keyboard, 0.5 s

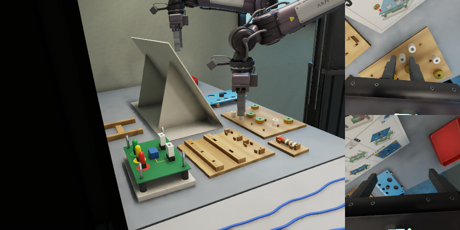R 15 110 1054, 0 100 0, 10 0 99, 110. L 186 283 736, 0 100 0, 30 0 95, 26. Base. Camera 322, -3 36 93, 100 9 0

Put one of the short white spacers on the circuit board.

L> f8 x26
